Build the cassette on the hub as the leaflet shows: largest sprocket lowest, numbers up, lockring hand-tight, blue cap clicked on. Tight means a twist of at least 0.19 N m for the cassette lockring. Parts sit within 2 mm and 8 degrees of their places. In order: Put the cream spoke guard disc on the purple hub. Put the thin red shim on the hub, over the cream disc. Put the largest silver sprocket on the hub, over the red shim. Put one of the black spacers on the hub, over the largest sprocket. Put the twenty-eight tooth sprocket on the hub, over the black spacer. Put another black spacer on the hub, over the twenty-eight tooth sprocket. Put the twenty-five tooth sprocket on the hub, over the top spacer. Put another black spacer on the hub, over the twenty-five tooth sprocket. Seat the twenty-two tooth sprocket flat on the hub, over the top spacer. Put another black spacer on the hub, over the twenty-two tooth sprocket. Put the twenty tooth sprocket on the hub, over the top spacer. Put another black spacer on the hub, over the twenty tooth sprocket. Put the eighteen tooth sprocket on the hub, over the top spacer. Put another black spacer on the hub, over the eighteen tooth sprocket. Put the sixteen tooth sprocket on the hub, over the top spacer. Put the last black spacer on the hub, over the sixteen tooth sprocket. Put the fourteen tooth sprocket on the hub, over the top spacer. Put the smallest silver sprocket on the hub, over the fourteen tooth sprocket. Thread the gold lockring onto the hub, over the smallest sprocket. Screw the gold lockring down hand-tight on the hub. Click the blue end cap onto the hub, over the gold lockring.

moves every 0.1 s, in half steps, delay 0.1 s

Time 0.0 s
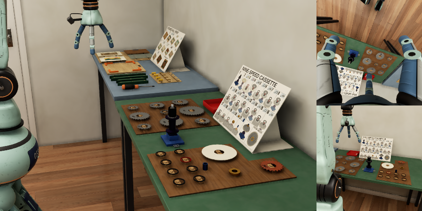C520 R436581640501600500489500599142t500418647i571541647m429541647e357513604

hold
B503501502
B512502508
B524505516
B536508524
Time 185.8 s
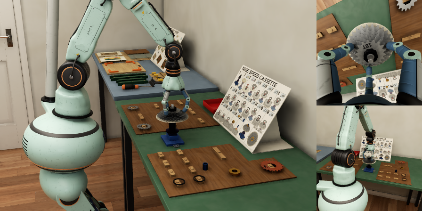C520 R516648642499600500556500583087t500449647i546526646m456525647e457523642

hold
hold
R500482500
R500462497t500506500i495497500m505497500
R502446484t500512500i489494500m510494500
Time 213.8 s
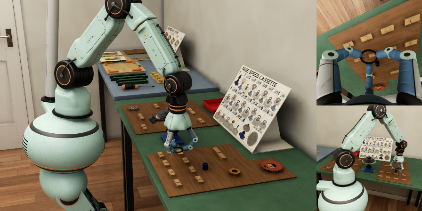C520 R518658574500600500558500582036t500473632i522513633m478513633e470534611

R497460597502494501500
R497458597502494501500
R497458594502494501500
R497458597502494501500
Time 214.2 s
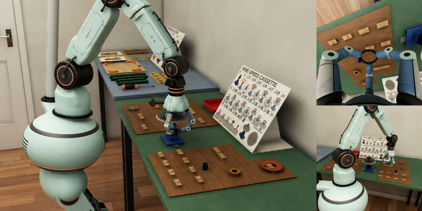C520 R517650595500600499554500584036t500473632i522513633m478513633e463527624

R497458597502492501500
R498458596502492501500
R497460597502494501500
R497462597501494498500
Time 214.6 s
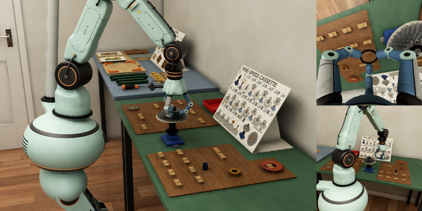C520 R517640616500600499549501587036t500473632i522513633m478513633e454521634

R495470600503492492500
R493480599504492485500
R490494587503492480500
R491508569503492480500
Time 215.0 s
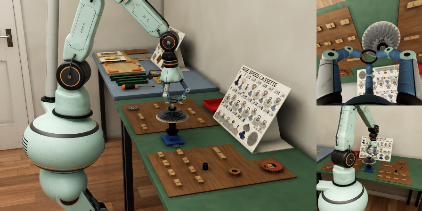C520 R516636637510600500544496590036t500473632i522513633m478513633e444518641

R495524542503496487500
R499538520
R501542506
R500536500
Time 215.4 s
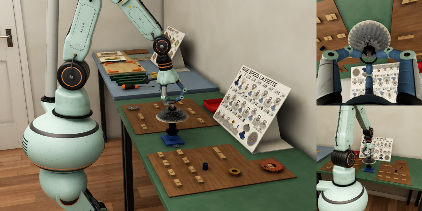C520 R515642643516599501542492591036t500473632i522513633m478513633e444518642

R498520499
Rt500506498i492494495m511496494
R500500500
hold
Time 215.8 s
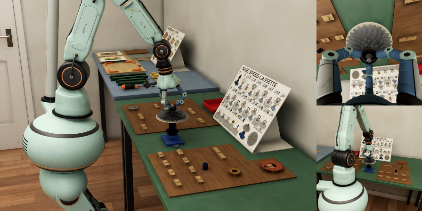C520 R515646642516599501542492591036t500473633i522513633m478513633e448519642

hold
R502502501
R502504501
R502504501
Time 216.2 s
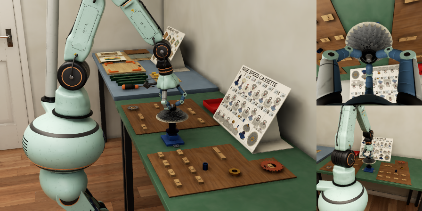C520 R515646643516599501542492591036t500473633i522513633m478513633e448519642

R502504501
R504502501
R506502499
R504502501
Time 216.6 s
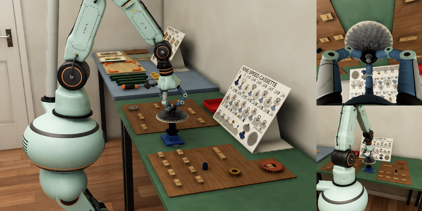C520 R516647643516599501542492591036t500473633i522513633m478513633e449520642

R504500501
R504500501499500507500
R504502501499500514500
R504502501499500520500t500507496m509497495
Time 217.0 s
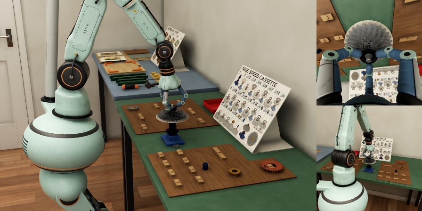C520 R516647643510599501542495591036t500472633i523512633m479513632e452521642

R503502500498500522500
hold
R502500501499500504500
hold
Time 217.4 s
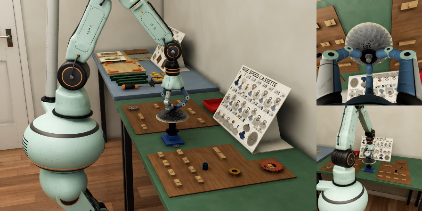C520 R516647643500600500542500591036t500472633i522512633m479513632e456522642

hold
R500506500
R500510500t500505497i493497496m507497496
R500508500t500502499i498499499m502499499
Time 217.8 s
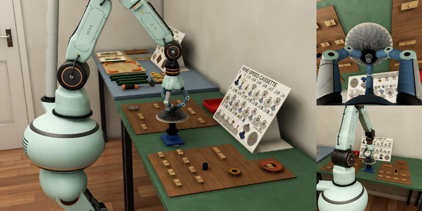C520 R516648643500600500542500591036t500472633i522512633m479513632e457523642

Rt500499500i501500500m499500500
Rt500496500i503501500m497501500
Rt500495500i505502500m495502500
Rt500496500i504503500
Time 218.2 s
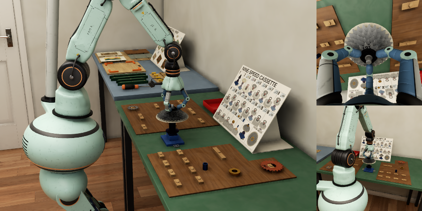C520 R516649643500600500542500591041t500469633i524513633m477514632e457523642

Rt500499500
Rm498501500
Rt500501500
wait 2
R500488500
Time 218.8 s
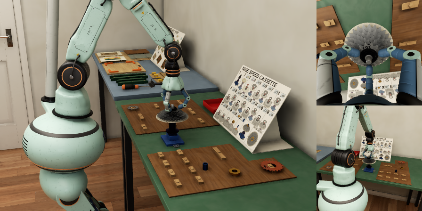C520 R516649643500600500542500591046t500469633i527515633m473516633e457523642

R500474500
R500460500
R502452501
R502458501
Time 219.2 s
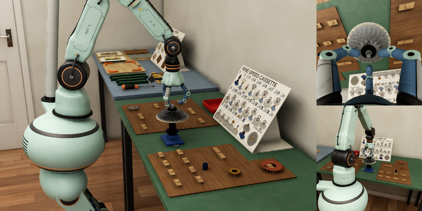C520 R516642643500600500543500591046t500469633i527515633m473516633e453521642

R500468500
R500484500
hold
R500500500
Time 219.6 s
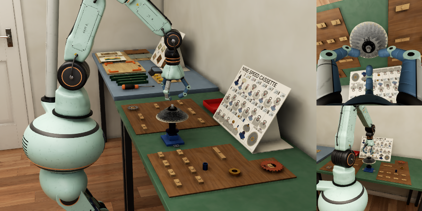C520 R516636643500600500543500591046t500469633i527515633m473516633e449519642

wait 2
Rt500495505i505503505m495503505
Rt500481512i519511513m481511513
Rt500461515i530517515m470517515
Rt500458509i535520510m465520510
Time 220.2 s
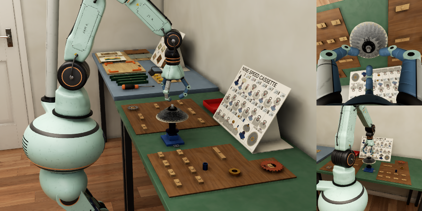C520 R516636643500600500542500591069t500458642i537521642m463522641e449519642

Rt500470502
Rt500484498i517510499m483509499
Ri508505498m492504498
hold
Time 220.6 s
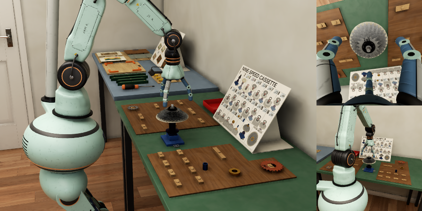C520 R516636643500600500542500591142t500420647i569540648m431540648e449519642

R499500502t500505500i496498499m504498499
R492500517499502502500t500515500i490494500m510494500
R482500532499506502500t500513500i490494500m510494500
R472502552500510500500t500510500i491495500m510494500
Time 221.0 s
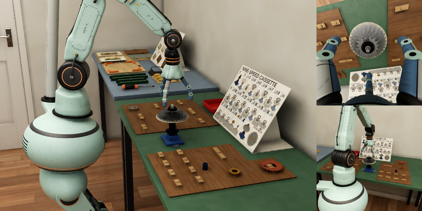C520 R515636645500600500544501590130t500428647i564537647m436537647e448519643

R464504565500512500500t500505499i491495499m510495499
R460508573500510500500i491495500m510495500
R462514574502506501500t500504500i491494500m510494500
R463520573502504501500t500506500i490494500m511494500
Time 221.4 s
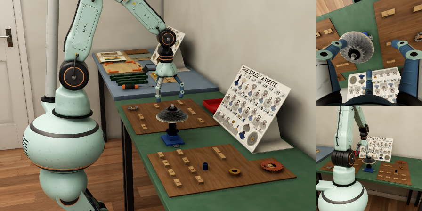C520 R508638660500600499550501586108t500436646i553531647m448530646e444518646

R464524571t500508500i490494500m510494500
R464526571t500508500i490494500m510494500
R463528570502502501500t500508500i496498500m504497500
R464526571t500508500i496498500m504497500
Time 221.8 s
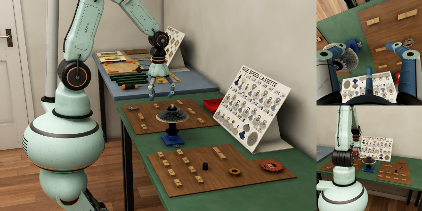C520 R500643675500600499552501586085t500444647i542524647m459524647e445519651

R464526571503502500500t500508500i496498500m502499500
R464528571t500504500i499500500m501500500
R464528571500502500500t500502500i493496499m506497499
R464528571500504500500t500504500i499499500m501500500
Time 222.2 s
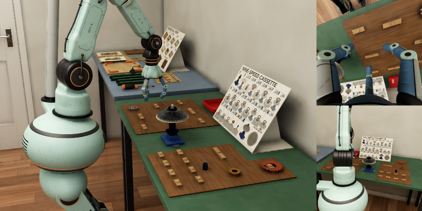C520 R492649691500600499553500585076t500452647i539523647m461522647e447521658

R465526570i495497499m504497499
R464526571502502501500i501501500m498501500
R464526571502502501500
R465528570
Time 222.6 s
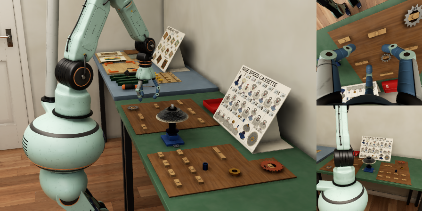C520 R484655707500600499555501584069t500456647i536521646m464521646e449525668

R464528571503502500500
R464526571
R463526570502502501500
R464528571502502501500
